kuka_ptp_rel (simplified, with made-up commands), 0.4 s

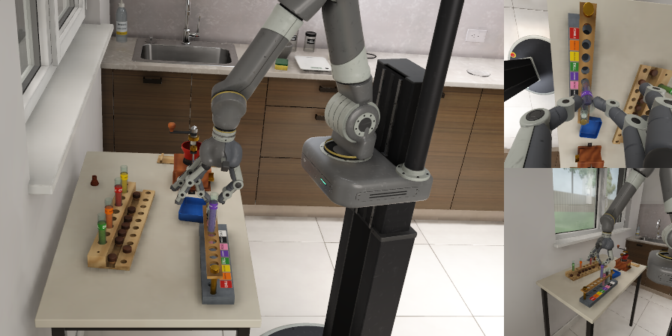R joints -6 12 -9 137 -6 31 1, 434 -15 217, 7 -1 -100, 97 -23 7, 16, tips 0 -22 175, 30 95 176, 0 18 177, -30 108 170. Torso joints 873. Base. Camera 886 1380 1059, -33 -83 -45, -94 33 9

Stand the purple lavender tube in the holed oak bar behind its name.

PTP_REL {A1 -0.09, A2 0.85, A3 0.20, A4 0.07, A5 0.50, A6 -1.05, A7 0.38}
GRIP(1.6)
